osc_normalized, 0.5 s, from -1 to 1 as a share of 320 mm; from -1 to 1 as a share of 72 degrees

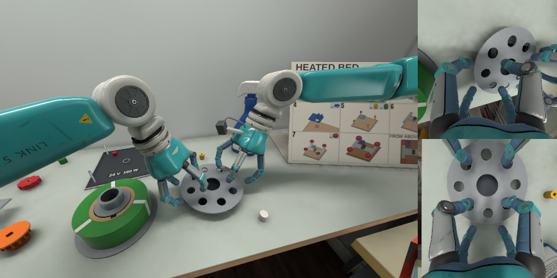R 350 -245 986, 8 37 -93, 55 -79 -27, 65, tips 0 -39 123, 40 0 123, 0 40 123, -40 0 123. L 374 -128 985, -9 -36 -93, 54 -80 26, 65, tips 0 39 123, 39 0 123, 0 -40 123, -39 0 123. Base. Head -32 30. Camera 153 -48 1240, 73 -46 -50, -53 -85 0

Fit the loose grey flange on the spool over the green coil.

[0.008, 0.029, -0.062, 0.000, 0.000, 0.000, -0.04, 0.000, 0.000, 0.000, 0.000, 0.000, 0.000, 0.000, 0.000, 0.000, 0.000, 0.000, 0.000, -0.005, -0.027, -0.058, 0.000, 0.000, 0.000, -0.04, 0.000, 0.000, 0.000, 0.000, 0.000, 0.000, 0.000, 0.000, 0.000, 0.000, 0.000, 0.000, 0.000, 0.000, 0.000, 0.000, 0.000]
